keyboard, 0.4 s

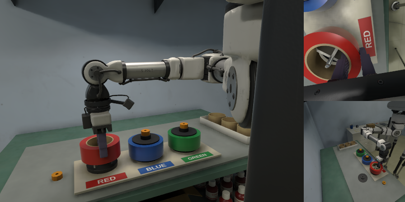R -151 248 508, 0 100 0, 38 0 -93, 23. Base. Camera 1140, -1 21 98, 100 4 0

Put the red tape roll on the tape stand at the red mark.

> a1 f25 x22
